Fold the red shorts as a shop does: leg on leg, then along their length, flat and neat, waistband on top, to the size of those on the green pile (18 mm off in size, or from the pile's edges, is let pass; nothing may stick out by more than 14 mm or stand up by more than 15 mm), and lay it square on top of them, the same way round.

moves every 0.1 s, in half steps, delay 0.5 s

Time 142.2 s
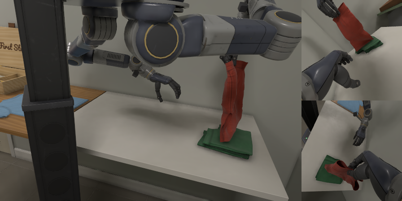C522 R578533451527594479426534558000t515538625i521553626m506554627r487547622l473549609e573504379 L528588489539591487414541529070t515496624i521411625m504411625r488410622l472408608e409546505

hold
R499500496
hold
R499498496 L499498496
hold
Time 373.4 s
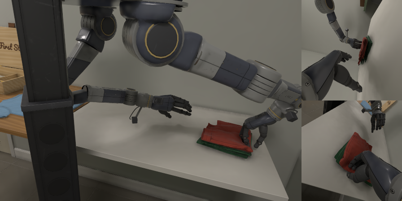C522 R607608426509600497408509539013t515532625i521560625m504561625r488562622l472564609e568533382 L537599464576556534437550559096t515511623i521396625m504395625r487396622l472397603e422568422

R496494499m500502501
R496482499i500507501m500501500r500500499
R497474497499502498500i500505501
R495468495i500502500m499499499r501500500
R491464486i500499500m500498499
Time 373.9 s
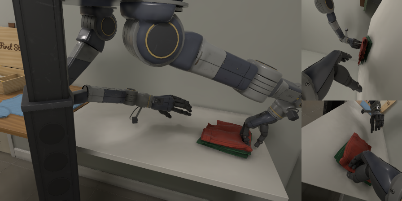C522 R607607426508600497408509539016t515533625i521564626m504564626r487563622l472564609e569532382 L538599464575556534436549559096t515511623i521396625m504395625r487396622l472397603e422568422

R488466474i500494499m500497499
R483476467i500493499
R483488469
R483498475i500497499
R487502485e501498480 L498500501
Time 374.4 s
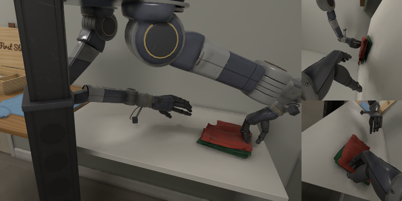C522 R607602426509599496409510539020t515532625i521569627m504565626r487562621l472564609e571531375 L538599464575556534436549559096t515511623i521396625m504395625r487396622l472397603e422568421

hold
hold
R498498500
R498498500
R498494500t500492500i500508500m500508500r500508500l500507500 L498496500498500501500t500509495i500489494m500491496r500490495l500493496
